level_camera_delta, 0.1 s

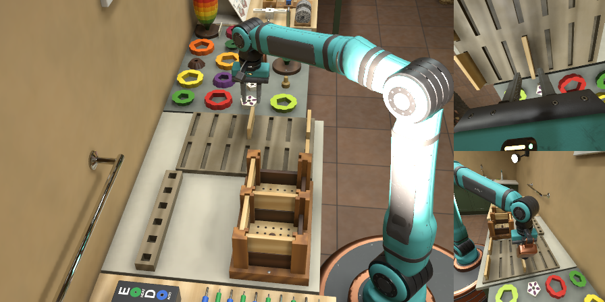R 31 1000 1373, 0 100 -1, -99 0 15, 34. Camera 1928, -3 66 75, 100 5 0

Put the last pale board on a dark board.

R501538520501500500500
